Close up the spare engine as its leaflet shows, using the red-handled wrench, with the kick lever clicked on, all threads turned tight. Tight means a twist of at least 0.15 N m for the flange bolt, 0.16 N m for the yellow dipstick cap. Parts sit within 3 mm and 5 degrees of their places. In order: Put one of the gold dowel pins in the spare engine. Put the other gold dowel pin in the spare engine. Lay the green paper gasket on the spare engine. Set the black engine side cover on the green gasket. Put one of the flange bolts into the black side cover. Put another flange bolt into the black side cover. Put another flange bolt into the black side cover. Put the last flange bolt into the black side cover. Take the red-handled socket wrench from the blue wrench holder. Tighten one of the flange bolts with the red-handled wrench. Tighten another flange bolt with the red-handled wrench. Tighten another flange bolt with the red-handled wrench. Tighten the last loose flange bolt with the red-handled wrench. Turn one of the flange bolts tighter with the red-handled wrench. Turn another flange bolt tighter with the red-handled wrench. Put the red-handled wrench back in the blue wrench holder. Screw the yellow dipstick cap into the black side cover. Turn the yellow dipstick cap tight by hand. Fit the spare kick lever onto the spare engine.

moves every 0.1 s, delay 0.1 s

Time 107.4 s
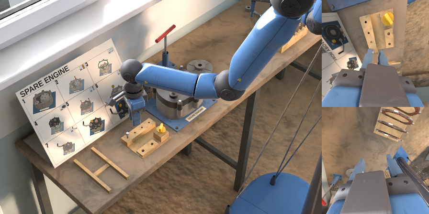C545 R597814699500600500597500476064e636773632 L467834562501600500536500407022e546769540

L488520497500508501500
L497512499
L500504500
hold
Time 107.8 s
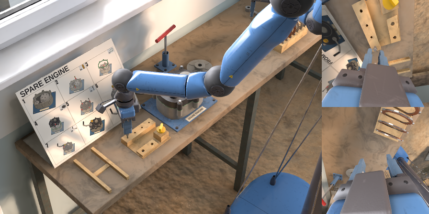C545 R597814699500600500597500476064e636773632 L462841560500600500527500404022e538766541

hold
L500511501
L501520501500500500478
L501514500
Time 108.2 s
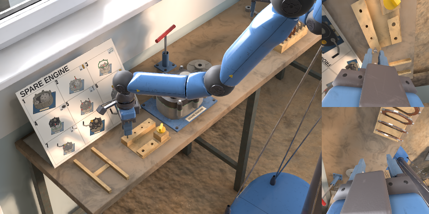C545 R597814699500600500597500476064e636773632 L463844561500600500527500404022e538766542

hold
hold
hold
hold
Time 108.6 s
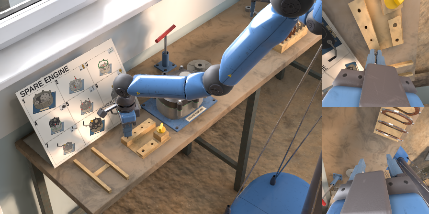C545 R597814699500600500597500476064e636773632 L463846561500600500527500404009e537765542

hold
hold
L499486500
L501472502
L507471513500503500500
